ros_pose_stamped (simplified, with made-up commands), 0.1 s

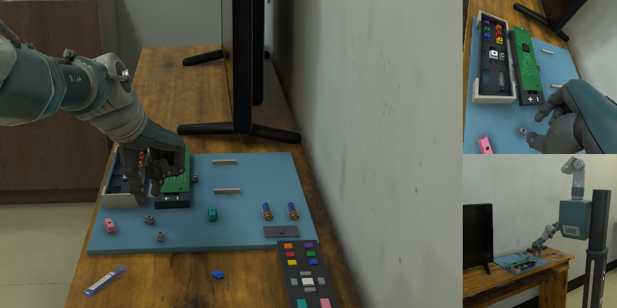R 405 -134 65, 0 0 -100, 76 65 0, 7, tips 15 31 125, 15 62 125, 7 43 74, -10 40 66, -22 39 59. Base. Camera 253 -1047 516, 27 88 -39, 95 -30 -1
pose: {position: {x: 0.4047, y: -0.1336, z: 0.0646}, orientation: {x: 0.418, y: 0.909, z: -0.001, w: 0.000}}
gripper: {position: 0.0071}
thumb: {thumb_x: 0.0153, thumb_y: 0.0308, thumb_z: 0.1248}
index: {index_x: 0.0152, index_y: 0.0624, index_z: 0.1254}
middle: {middle_x: 0.0066, middle_y: 0.0434, middle_z: 0.0736}
ring: {ring_x: -0.0098, ring_y: 0.0401, ring_z: 0.0658}
little: {little_x: -0.0216, little_y: 0.0392, little_z: 0.0594}
base: {forward: 0.0000, left: 0.0000, turn_left: 0.000}

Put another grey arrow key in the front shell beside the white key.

pose: {position: {x: 0.4038, y: -0.1422, z: 0.0622}, orientation: {x: 0.374, y: 0.928, z: -0.001, w: 0.000}}
gripper: {position: 0.0091}
thumb: {thumb_x: 0.0153, thumb_y: 0.0288, thumb_z: 0.1248}
index: {index_x: 0.0153, index_y: 0.0644, index_z: 0.1254}
middle: {middle_x: 0.0066, middle_y: 0.0437, middle_z: 0.0731}
ring: {ring_x: -0.0099, ring_y: 0.0401, ring_z: 0.0653}
little: {little_x: -0.0211, little_y: 0.0392, little_z: 0.0589}
base: {forward: -0.0001, left: 0.0001, turn_left: 0.000}
